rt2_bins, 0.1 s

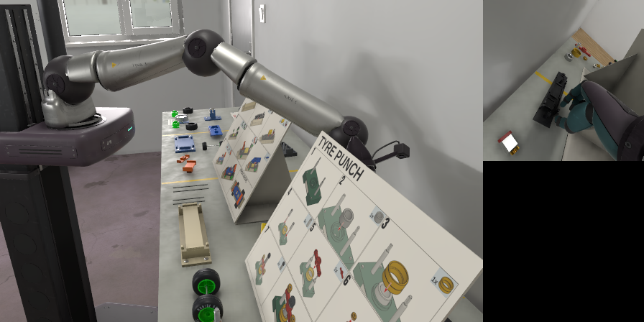R 775 -230 42, 6 -5 -100, 36 -93 7, 11, tips 15 29 125, 15 65 126, 6 43 74, -10 40 66, -22 39 59. Base. Camera 631 -906 482, -16 92 -35, 99 16 -3

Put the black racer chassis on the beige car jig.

0 128 128 126 128 128 128 246 128 129 128 128 126 128 128 128 128 128 128 128 128 128 128 128 128 128
